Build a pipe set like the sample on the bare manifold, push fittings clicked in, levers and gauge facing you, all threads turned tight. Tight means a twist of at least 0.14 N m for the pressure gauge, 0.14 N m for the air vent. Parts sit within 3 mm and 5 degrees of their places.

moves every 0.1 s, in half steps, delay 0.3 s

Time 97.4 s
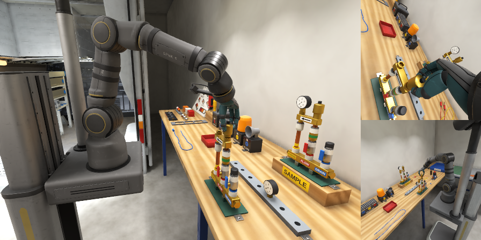C515 R539545395499600500587501550025t512520604i520559605m505558605e447474398

R502500504497592499500
R504500503498592501500
R504500503498596501500
R504500500498602501500
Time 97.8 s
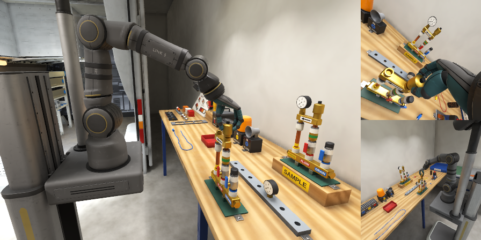C515 R539545395500600501600501491025t512520604i519559605m505558605e439473400

R504500500497612499500
R504500500496624500500
R504500500496630502500
R504500500498632501500
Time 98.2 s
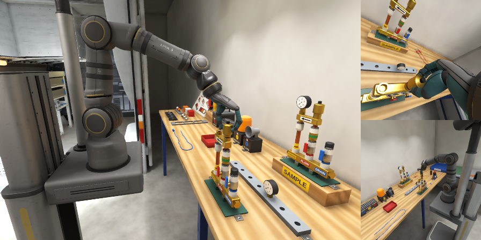C515 R539545395500600502577501436025t512521604i519559605m505558605e443474401

R504500500498632501500
R504500500498632501500
R504500500499632503500
R502500499499624503500t503510498i500495499m500495499e598562501
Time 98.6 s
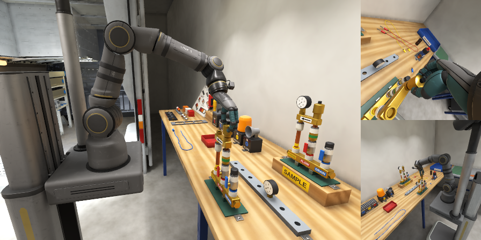C515 R539545395501600501508501400025t512520604i519559605m505558605e460478403

R502500499499592503500t501503500i500498500m500498500
R502500499499546503500t500499500i500501500m500501500
R502500499499476503500t500499500
R501500497501418502500t500498500i499502500m500502500
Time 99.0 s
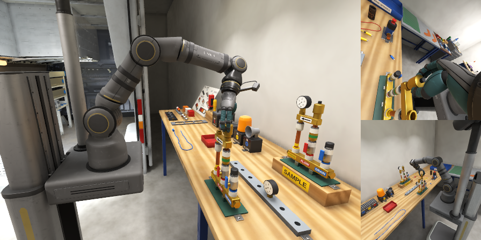C515 R539545395501600500439501420026t512520604i520559606m505558605e476487404

R499498498500380500500t500498500i500503500m500502500
R499498498500370500500t500495500i500505500m500506500
R500498500500368500500t501495500
R500500500500368500500m500503500
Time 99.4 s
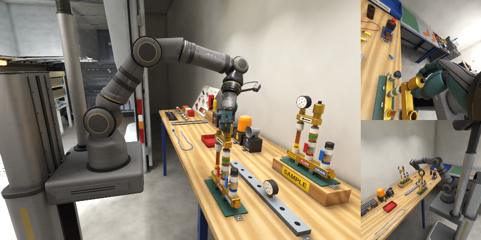C515 R539545395500600501468501405031t511518604i519561606m505561606e470483403

R500500500500368500500
R500500500500370500500
R500500500500378500500
R502500499502386499500
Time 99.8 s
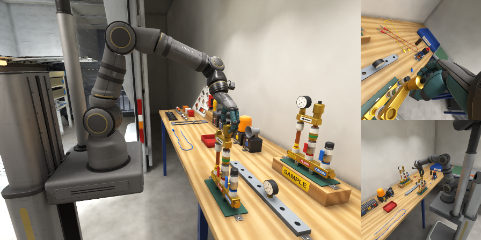C515 R539545395499600500547501412040t512513604i520565606m505566606e451475402

R502498499502396499500
R504498498501404497500
R504498498499410498500
R504500498499408498500
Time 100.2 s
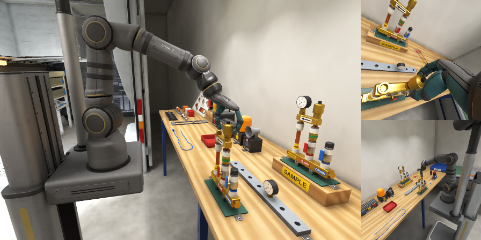C515 R539546396499600501593501463040t512513604i520565606m505565606e440473401

R504500498500404500500
R503498501502398499500
R503498501502388499500
R503498501501376497500
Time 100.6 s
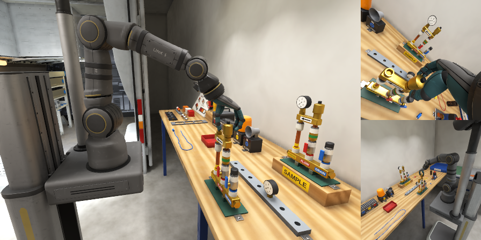C515 R539546395499600500598501518040t512513604i520565606m505565606e441473399

R504500500501370497500
R504500498502368499500
R502500499500368500500
R500500500500366500500
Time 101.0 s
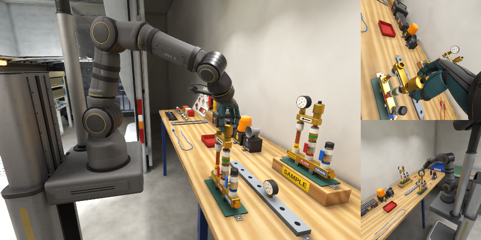C515 R539545395500600500563500578040t512513604i520566606m505565606e454476397

R498500501500368500500
R498500501501374502500t500504500i500497500m500497500
R499500498501408502500t500506500i500494500m500494500
R500500500501446502500
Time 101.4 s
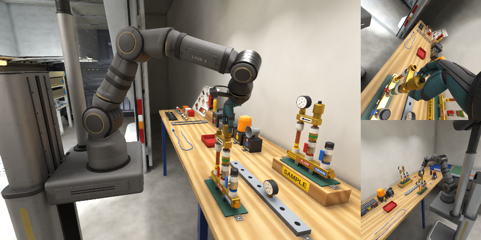C515 R540545395501600499497501600040t512513604i520566606m505565606e468482393

Rt500504500i500494500m500494500
R500498500500494500500t500504500i500494500m500494500
Rt500499500i500499500m500494500
Rt501505499i500497499m500498499
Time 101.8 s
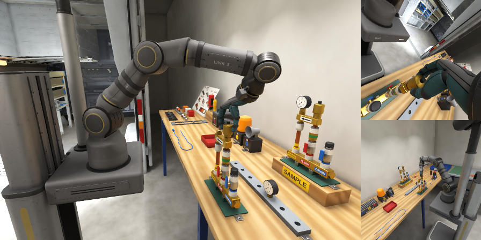C515 R539545395500600500447500585029t512518604i520560606m505559606e480491392

Rt501512497i499494498m500495497
R499500498500508500500t501517496i499491498m500493497
R500500500500544500500m500493497
R500498500500586500500t501516496i499490498m500492497
R500498500500618500500
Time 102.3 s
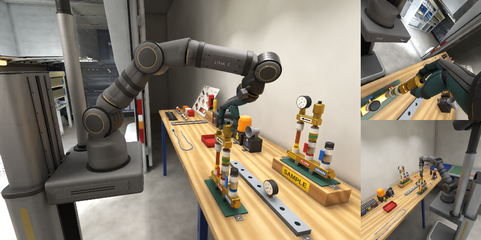C515 R539545395500600500446500584026t513519604i520558606m505558606e481492392

R500498500500630500500i499491498
R500498500500632500500
R500498500500630500500
R502500499500630500500
